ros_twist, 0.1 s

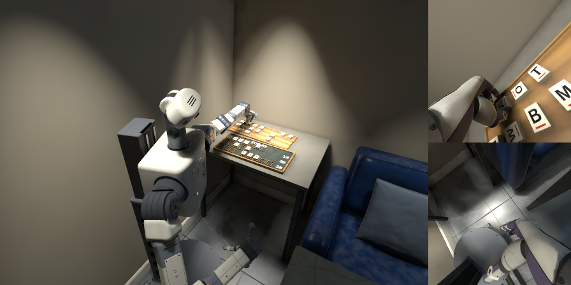R 286 -30 622, -74 26 -62, 67 25 -70, 96, tips 15 -12 123, 21 106 124, 4 106 125, -13 107 122, -28 104 102. L 223 976 789, -14 18 -97, -46 -88 -10, 12, tips 15 -28 124, 16 -66 125, 6 -43 71, -10 -40 63, -21 -39 57. Base. Camera 371 -681 1672, -21 81 -54, 97 24 -2

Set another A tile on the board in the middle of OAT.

right_twist: {linear: {x: 0.000, y: 0.000, z: 0.000}, angular: {x: 0.00, y: 0.00, z: 0.00}}
right_gripper: {position: 0.096}
right_thumb: {thumb_x: 0.000, thumb_y: 0.000, thumb_z: 0.000}
right_index: {index_x: 0.000, index_y: 0.000, index_z: 0.000}
right_middle: {middle_x: 0.000, middle_y: 0.000, middle_z: 0.000}
right_ring: {ring_x: 0.000, ring_y: 0.000, ring_z: 0.000}
right_little: {little_x: 0.000, little_y: 0.000, little_z: 0.000}
left_twist: {linear: {x: -0.012, y: -0.084, z: 0.060}, angular: {x: -0.01, y: 0.00, z: -0.65}}
left_gripper: {position: 0.000}
left_thumb: {thumb_x: 0.000, thumb_y: 0.000, thumb_z: 0.000}
left_index: {index_x: 0.000, index_y: 0.000, index_z: 0.000}
left_middle: {middle_x: 0.000, middle_y: 0.000, middle_z: 0.000}
left_ring: {ring_x: 0.000, ring_y: 0.000, ring_z: -0.009}
left_little: {little_x: 0.000, little_y: 0.000, little_z: 0.000}
cmd_vel: {linear: {x: 0.000, y: 0.000}, angular: {z: 0.00}}
